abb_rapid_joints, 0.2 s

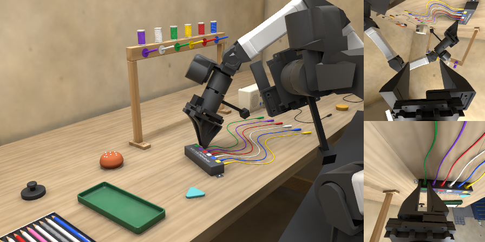R joints 30 42 83 27 76 -24, 492 -24 30, 27 44 -85, -85 53 1, 16. L joints 26 -66 156 16 58 11, 215 119 230, 51 -83 -23, 76 56 -33, 75. Camera 21 794 428, 52 -79 -33, -84 -54 -4
T_ROB_R: MoveAbsJ [29.8,42.4,82.6,26.9,75.6,-24.2], vmax, fine, tool0;
T_ROB_R: g_MoveTo 16.3;
T_ROB_L: MoveAbsJ [25.6,-66.2,155.8,15.9,58.4,11.4], vmax, fine, tool0;
T_ROB_L: g_MoveTo 75.0;

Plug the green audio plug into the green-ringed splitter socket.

T_ROB_R: MoveAbsJ [29.7,40.4,82.6,29.1,75.5,-24.3], vmax, fine, tool0;
T_ROB_R: g_MoveTo 24.3;
